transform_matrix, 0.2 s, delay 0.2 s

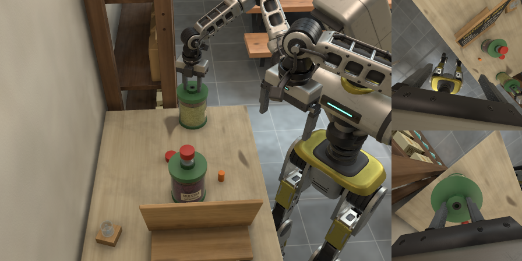R 153 -551 170, 0 0 -100, -47 88 0, 44. L 341 -22 474, 0 0 -100, 0 -100 0, 110. Base. Camera 906 311 1053, -48 -54 -70, -74 67 -1
right matrix: -0.881 -0.473 -0.001 0.153 -0.473 0.881 -0.002 -0.551 0.002 -0.001 -1.000 0.170; gripper: 0.044
left matrix: 1.000 0.002 0.000 0.341 0.002 -1.000 -0.001 -0.022 0.000 0.001 -1.000 0.474; gripper: 0.110
base: 0.000 0.000 0.000

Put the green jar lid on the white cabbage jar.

right matrix: -0.996 -0.085 0.001 0.154 -0.085 0.996 0.002 -0.550 -0.001 0.002 -1.000 0.169; gripper: 0.057
left matrix: 1.000 0.001 0.000 0.341 0.001 -1.000 -0.001 -0.022 0.000 0.001 -1.000 0.475
